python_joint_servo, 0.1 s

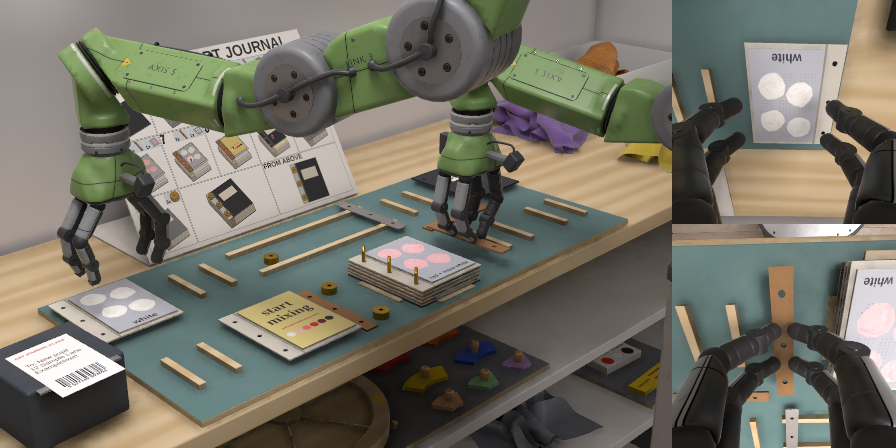R joints -14 -24 40 86 134 128 58, 396 -119 49, 0 0 -100, 0 100 0, 4, tips 19 -9 146, 18 11 147, -18 11 147, -18 -12 147. L joints 16 20 37 36 38 -114 -69, 589 342 85, 0 0 -100, 1 100 0, 75, tips 18 45 147, 18 -45 147, -18 -46 146, -18 45 147. Torso joints 769. Base. Camera -496 939 626, 69 -62 -38, -67 -74 -2
right.servo_j([-0.244, -0.412, 0.706, 1.494, 2.346, 2.229, 1.019])
right.gripper.move(0.004)
right.move_thumb(0.019, -0.009, 0.146)
right.move_index(0.018, 0.011, 0.147)
right.move_middle(-0.018, 0.011, 0.147)
right.move_ring(-0.018, -0.012, 0.147)
left.servo_j([0.278, 0.351, 0.644, 0.635, 0.657, -1.987, -1.199])
left.gripper.move(0.075)
left.move_thumb(0.018, 0.045, 0.147)
left.move_index(0.018, -0.045, 0.147)
left.move_middle(-0.018, -0.046, 0.146)
left.move_ring(-0.018, 0.045, 0.147)
torso.move(0.769)
base.move(0.000, 0.000, 0.000)

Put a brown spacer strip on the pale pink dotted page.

right.servo_j([-0.260, -0.442, 0.802, 1.505, 2.254, 2.368, 0.943])
right.gripper.move(0.000)
right.move_thumb(0.019, -0.001, 0.143)
right.move_index(0.018, -0.002, 0.142)
right.move_middle(-0.018, -0.001, 0.142)
right.move_ring(-0.018, 0.002, 0.141)
left.servo_j([0.278, 0.352, 0.643, 0.635, 0.657, -1.986, -1.200])
left.move_thumb(0.018, 0.046, 0.147)
left.move_index(0.018, -0.046, 0.147)
left.move_ring(-0.018, 0.046, 0.147)
